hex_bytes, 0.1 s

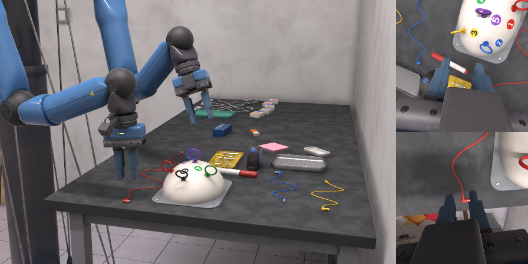R -173 379 1111, 5 100 -2, 99 -5 -14, 24. L 11 267 1256, 27 91 -30, -93 33 16, 38. Base. Camera 442, 0 24 97, 100 0 0

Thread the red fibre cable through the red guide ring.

7FB7F987682F807815BE9800800800800800800987800800800
